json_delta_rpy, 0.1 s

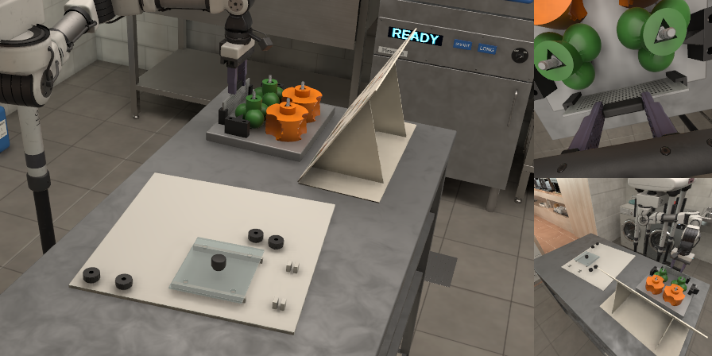R 553 437 981, 0 0 -100, -1 -100 0, 49. Base. Camera 1216 -1181 1760, -28 81 -52, 93 36 5

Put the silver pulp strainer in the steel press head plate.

{"arm": {"position": {"x": 0.0, "y": -0.2, "z": -1.3}, "grip": 0.36}}
